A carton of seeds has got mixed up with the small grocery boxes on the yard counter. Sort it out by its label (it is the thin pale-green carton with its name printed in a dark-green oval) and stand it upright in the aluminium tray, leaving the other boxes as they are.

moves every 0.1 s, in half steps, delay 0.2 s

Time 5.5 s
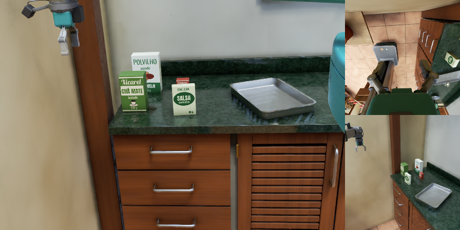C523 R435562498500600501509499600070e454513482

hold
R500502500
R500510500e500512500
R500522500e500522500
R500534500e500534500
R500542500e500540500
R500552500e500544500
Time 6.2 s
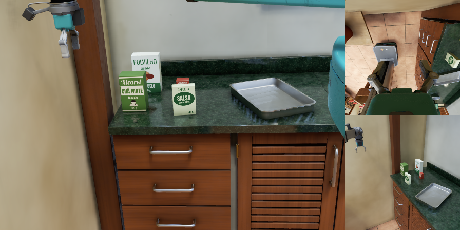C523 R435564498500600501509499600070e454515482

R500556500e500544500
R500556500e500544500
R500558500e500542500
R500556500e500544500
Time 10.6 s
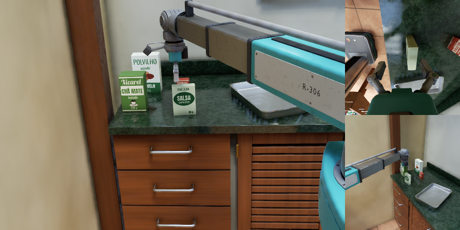C523 R499612586500600501499499600070e507563562

hold
hold
R498502500
R498510500e500510498
R500524500e502526498
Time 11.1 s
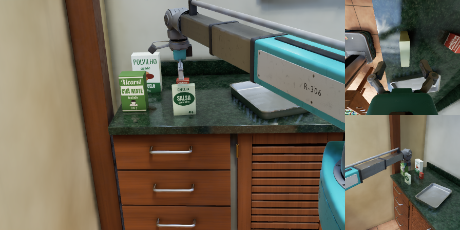C523 R502612589501600500498500600070e509563566

R500540500e502536498
R500552500e502544498
R500556500e502544498
R500556500e502544498
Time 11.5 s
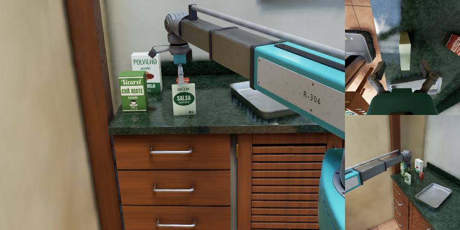C523 R502617589501600500498500600070e509568566

R500548500e502542498
R500536500e502536498
hold
hold
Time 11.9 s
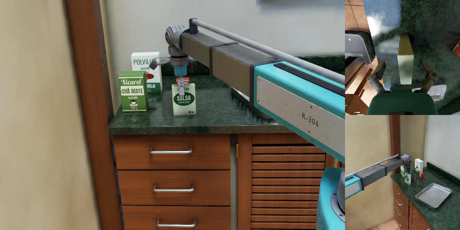C523 R502627589501600500498500600070e509578566

hold
hold
hold
R507500505500500500474
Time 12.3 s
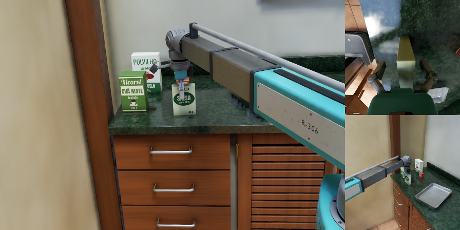C523 R502629589501600500498500600070e509580566

R511500511500500500460
R509500509500500502460
R502500502500500500460
hold
R500500500500500500460
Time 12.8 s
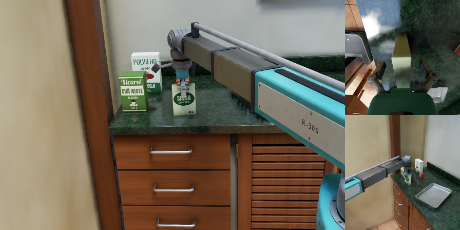C523 R503629591500600500498500600070e511580567

R500500500500500500460
R500500500500500500467
hold
hold
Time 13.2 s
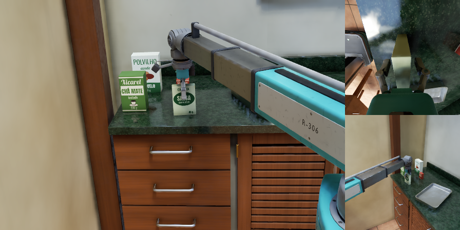C523 R503629591500600500498500600047e511580567

hold
hold
hold
R500494500500500500497
R500482500e502482498
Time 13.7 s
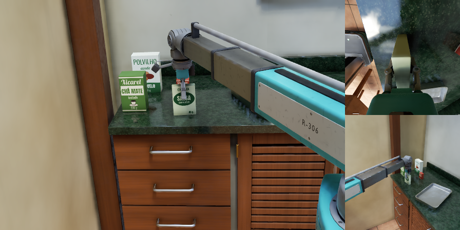C523 R503629591500600500498500600025e511580567

R500466500e502468498
R500452500e502458498
R500446500e502456498
R500448500e502456498
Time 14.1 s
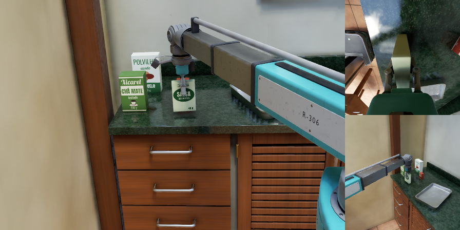C523 R503624591500600500498500600024e511576567

R500454500e502456498
R500470500e502470498
hold
hold
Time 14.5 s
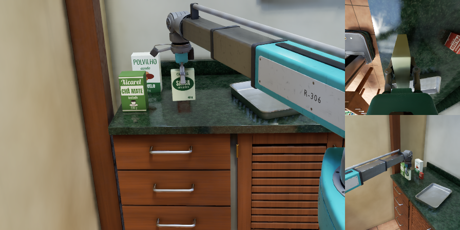C523 R503613591500600500498500600024e511565567

hold
hold
R527500505
R555500510
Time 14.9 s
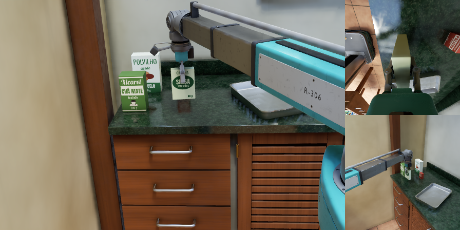C523 R503614591500600500498500600024e511565567

R582500515
R597500520
R605500523
R607500524
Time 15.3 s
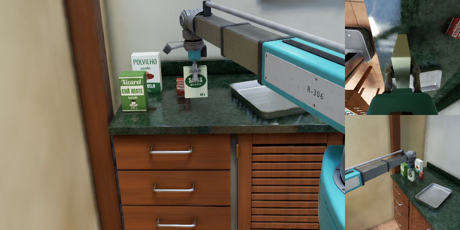C523 R520614594500600500498500600024e526565570

R605500523502500500500
R607500522
R607500522
R605500523
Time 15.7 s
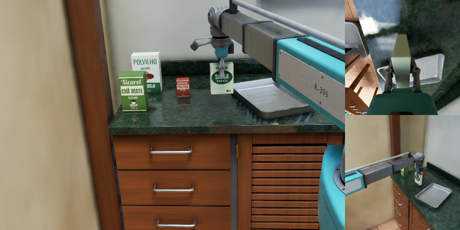C523 R540614599500600501498499600024e541565574

R605500523
R605500521
R597500520
R580500517
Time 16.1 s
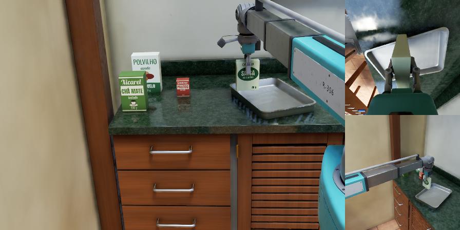C523 R564614604500600501498499600024e562565579

R556500512
R533500506
R516500502
hold
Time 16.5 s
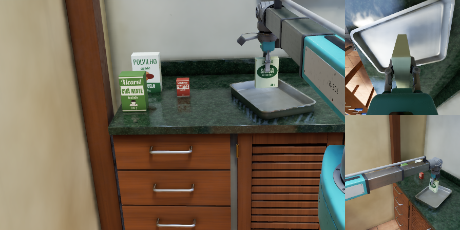C523 R579614608500600501498499600024e578565583

hold
hold
R500504500
R500518500e500518500
R498534500e500534500
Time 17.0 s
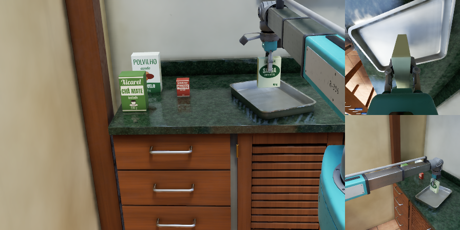C523 R580614608500600501498499600024e579565583

R498546500e500542500
R500550500e500544500
R500548500e500544500
R500540500e500540500
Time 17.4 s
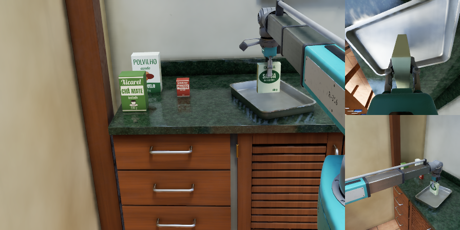C523 R580620608500600501498499600024e579571583

R500522500e500522500
hold
hold
hold
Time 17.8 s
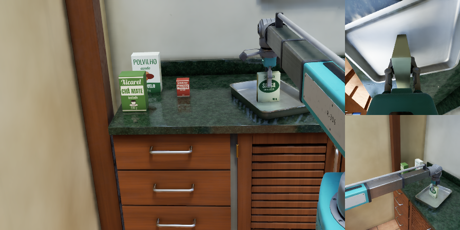C523 R580628608500600501498499600025e579579583

hold
R500500500500500500540
R500500500500500500540
R500500500500500500540
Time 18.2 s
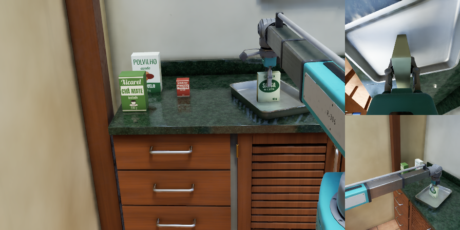C523 R580628608500600501498499600024e579579583

R500500500500500500540
R500500500500500500536
hold
hold
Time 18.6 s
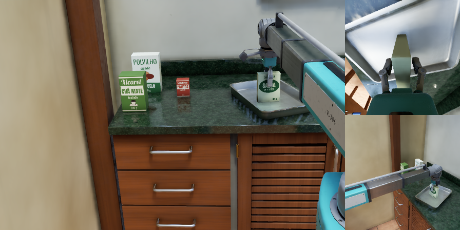C523 R580628608500600501498499600046e579579583

hold
hold
hold
R500498500
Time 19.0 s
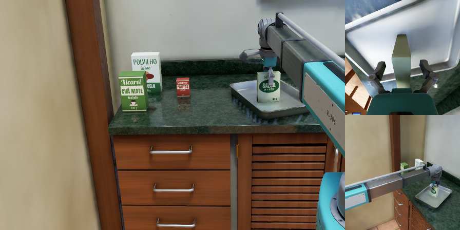C523 R581628608500600501498499600070e579579583

R500490500e500490500
R500474500e500474500
R500458500e500462500
R498446500e500456500
R498442500e500456500
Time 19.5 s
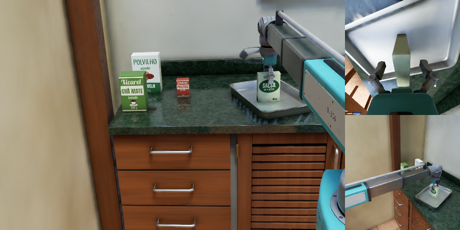C523 R581625608500600501498499600070e579577583

R500444500e500456500
R500442498e500458500
R500442498e500456500
R500444500e500458500
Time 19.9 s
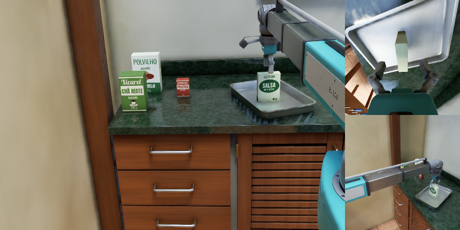C523 R580615608500600501498499600070e579566583

R500450502e500458502
R500462500e500462502
hold
hold
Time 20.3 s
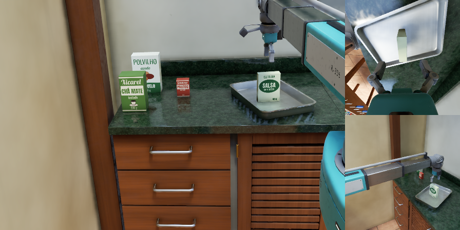C523 R580605608500600501498499600070e579556583

hold
hold
hold
hold
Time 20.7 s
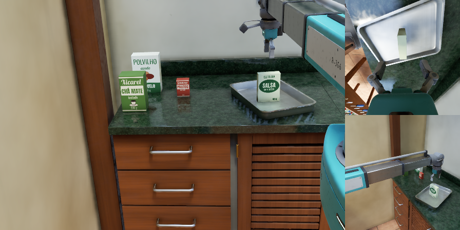C523 R580603608500600501498499600070e579554583

hold
hold
hold
hold
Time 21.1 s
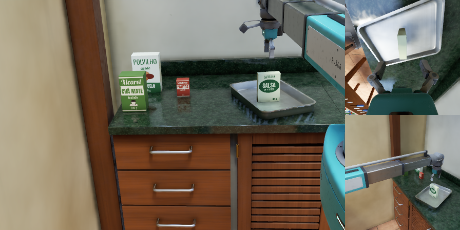C523 R580603608500600501498499600070e579554583

hold
hold
hold
hold
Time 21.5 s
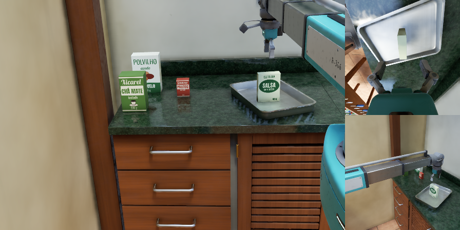C523 R580603608500600501498499600070e579554583

done
